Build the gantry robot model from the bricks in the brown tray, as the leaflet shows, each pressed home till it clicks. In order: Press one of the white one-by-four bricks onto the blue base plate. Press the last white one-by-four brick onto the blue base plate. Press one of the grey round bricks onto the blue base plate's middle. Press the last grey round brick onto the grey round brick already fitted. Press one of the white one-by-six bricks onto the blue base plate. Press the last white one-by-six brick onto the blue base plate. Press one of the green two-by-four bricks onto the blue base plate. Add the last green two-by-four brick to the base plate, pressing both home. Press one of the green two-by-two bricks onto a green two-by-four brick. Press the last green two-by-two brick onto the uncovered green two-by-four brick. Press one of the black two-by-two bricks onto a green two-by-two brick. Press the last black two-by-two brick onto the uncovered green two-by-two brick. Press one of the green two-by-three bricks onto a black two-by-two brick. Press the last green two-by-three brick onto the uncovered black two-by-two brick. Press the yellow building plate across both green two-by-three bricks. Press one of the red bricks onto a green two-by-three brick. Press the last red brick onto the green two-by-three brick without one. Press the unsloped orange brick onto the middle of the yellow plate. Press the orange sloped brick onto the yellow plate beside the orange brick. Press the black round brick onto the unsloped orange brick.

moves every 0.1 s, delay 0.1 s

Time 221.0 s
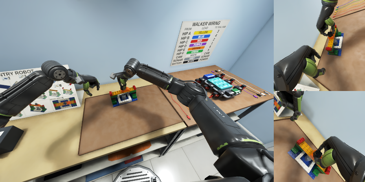C543 R473604374498600500440499580015t516525624i515566625m507545562r490542556l478542551e557569320 L434595353501600501454501411025t515481624i515425626m506456574r490460566l479461560e379567273

R502504499
R501500499
R501500499
hold
hold
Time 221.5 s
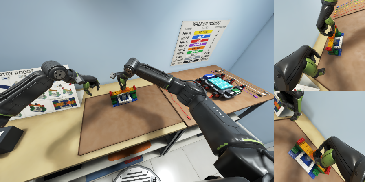C543 R473604373499600499440500580015t516525624i515566625m507545562r490542556l478542551e556569320 L435595353501600501454501411025t515481624i515425626m506456574r490460566l479461560e379567273

R501499499t501517496i502484496
Rt501506499i501495499
R500498499t500499500i500501500
R501496499t500497500i500503500
R501489499t500495500i500505500
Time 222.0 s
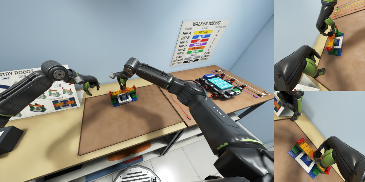C543 R473604373499600499440500580018t515523624i515567625m507545562r490543556l478542551e556569320 L434595353501600501454501411025t515481624i515425626m506456574r490460566l479461560e379567273

R503482499t500495500i500506500m500499505r500499502l501498502
R514479497t500497500m500498507r500498506l501497503
R530481495m500499508r500500505l501498506
R548493493m499500506r500499503l500499505
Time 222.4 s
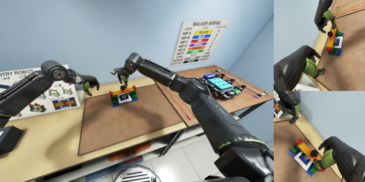C543 R477597373499600499440500580025t515519624i515574625m507544568r490541560l479539553e558566320 L435595353501600501454501411025t515481624i515425626m506456574r490460566l479461560e379567272

R559506491m499500505r500500502e553507488
R564514491r500500502l500500502e556508483
R563516491r500500502l500500502
R562516491r500500502
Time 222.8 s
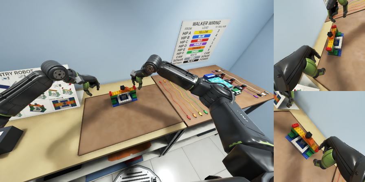C543 R502600370499600500440499580025t515519624i515574625m506543574r490541563l479539558e579568315 L434595353501600501454501411025t515481624i515425626m506456574r490460566l479461560e378567272

R560515491r500500502
R553513492500501499500r500500502
R543511493r500499501
R530508495t500501500r500499501
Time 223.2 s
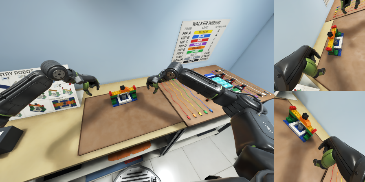C543 R525606366499600500441499581025t515519624i515574625m506543574r490541566l478539559e599571303 L434594353501600501454501411025t515481624i515425626m506456574r490460566l479461560e378567273

R518506497
R508503498
R502500499
hold
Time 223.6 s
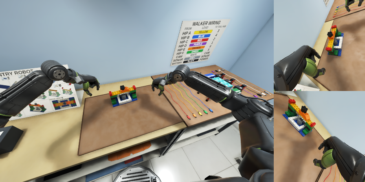C543 R532609365500600500441500581024t515519624i515574625m506543574r490540566l478539559e605572298 L434594353501600501454501411025t515481624i515425626m506456574r490460566l479461560e378567273

hold
hold
hold
hold
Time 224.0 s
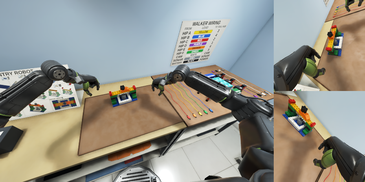C543 R532609366500600500441500581024t515520624i515574625m506543574r490540566l478539559e605572298 L434594353501600501454501411025t515481624i515425626m506456574r490460566l479461560e378567273

hold
hold
hold
hold
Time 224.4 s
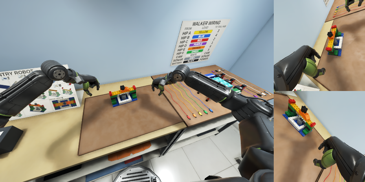C543 R532609366500600500441500581024t515520624i515574625m506543574r490540566l478539559e605572298 L434594353501600501454501411025t515481624i515425626m506456574r490460566l479461560e378567273

done
